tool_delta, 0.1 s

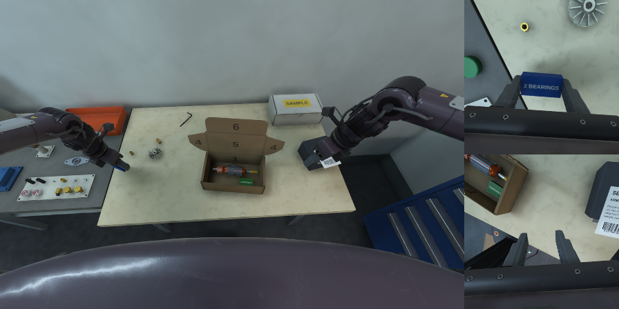R 266 537 309, -28 96 2, 83 23 50, 42. L -450 658 359, 4 99 10, 92 0 -38, 59. Base. Head 0 58. Camera 1503, 0 85 53, 100 0 0

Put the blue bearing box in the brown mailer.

R500500500 L509521466500500498497 B500500500 E499500
